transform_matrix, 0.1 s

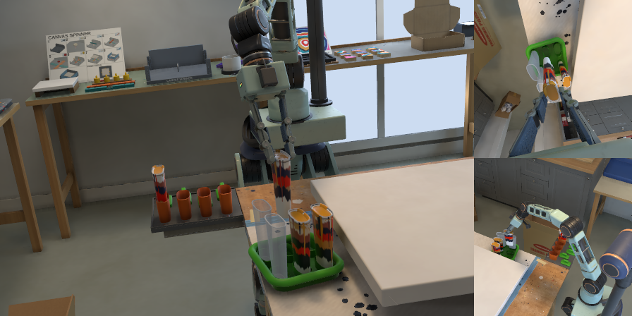R 671 -179 250, 49 6 -87, -13 99 -1, 30. Base. Camera 1758 -414 632, -94 13 -33, 17 98 -10
matrix: -0.860 -0.127 0.495 0.671 -0.114 0.992 0.057 -0.179 -0.498 -0.007 -0.867 0.250; gripper: 0.030
base: 0.000 0.000 0.000

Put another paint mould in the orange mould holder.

matrix: -0.858 -0.127 0.498 0.661 -0.114 0.992 0.057 -0.187 -0.501 -0.008 -0.865 0.288; gripper: 0.027
